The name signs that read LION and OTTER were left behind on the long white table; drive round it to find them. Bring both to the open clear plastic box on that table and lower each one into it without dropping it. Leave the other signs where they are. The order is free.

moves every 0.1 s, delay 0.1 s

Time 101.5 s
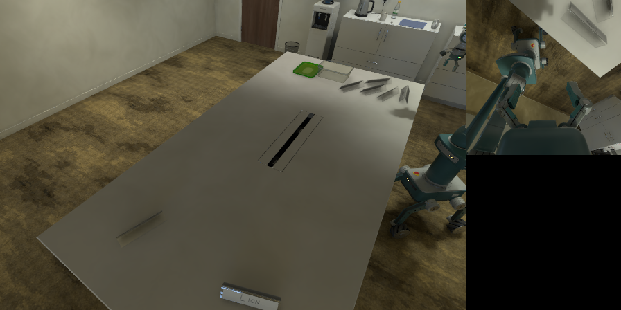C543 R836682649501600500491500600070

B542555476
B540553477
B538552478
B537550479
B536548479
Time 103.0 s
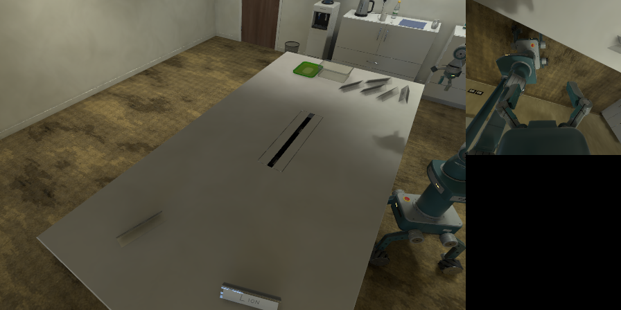C543 R794682592501600500512500599070

B511516493
B509512495
B506508496
B504505498
hold
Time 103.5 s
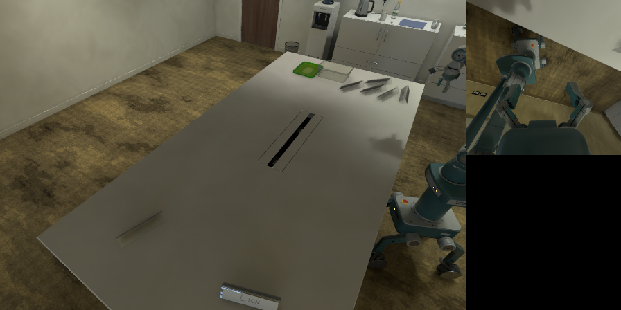C543 R789682587501600500514500599070

hold
hold
hold
hold
hold
B501502500
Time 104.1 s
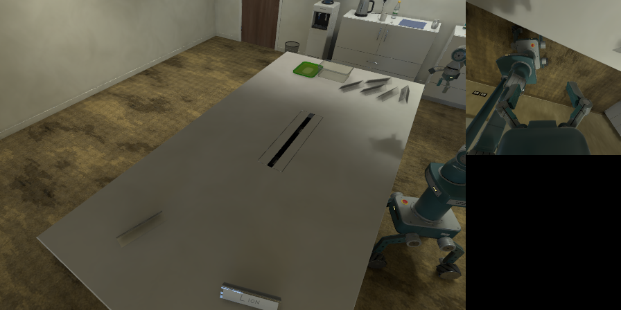C543 R789682587501600500514500599070

B503506499
B504511498
B506515498
B507518498
B509521497
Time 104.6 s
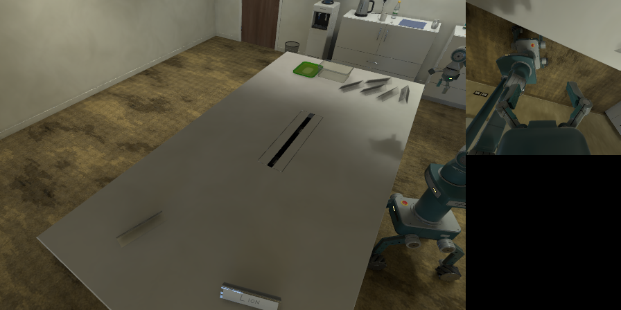C543 R787683584501600500515500599070

B510524497
B512528497
B514532496
B515535495
B516538495
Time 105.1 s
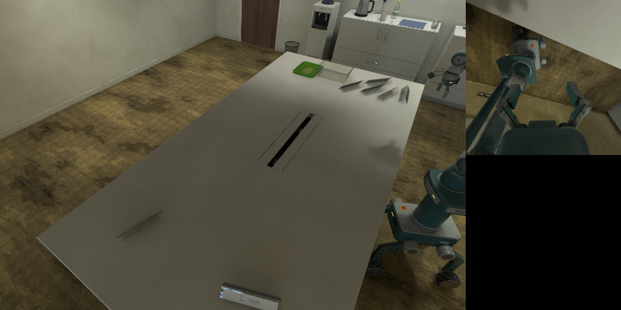C543 R780682571501600500516500599070

B517541494
B519544494
B520547494
B521550493
B522553493
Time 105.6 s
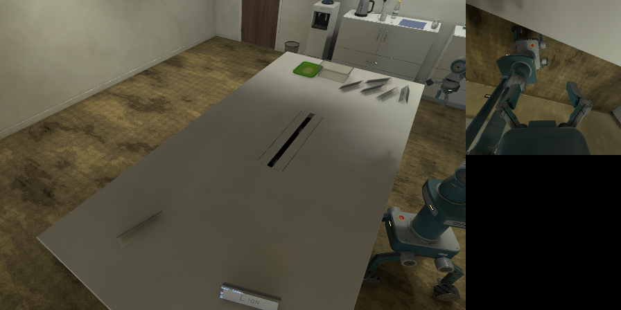C543 R768682554501600500518500598070

B523555493
B524557493
B525558492
B526561491
B527563491
